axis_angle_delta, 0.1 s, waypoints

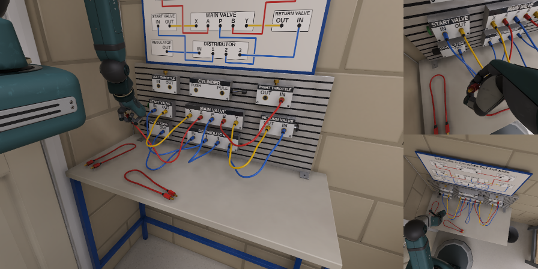R 484 209 179, -1 62 -78, 71 -55 -44, 0, tips 17 41 106, 20 50 108, 6 46 62. Camera -59 -391 466, 81 43 -39, 47 -88 2

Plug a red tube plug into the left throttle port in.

position: -1.7 -0.1 -4.0; rotation: -0.35 -0.31 0.89 13.3; thumb: 0.4 2.0 -1.5; index: 0.5 -1.8 -1.6; middle: 0.0 0.0 0.0
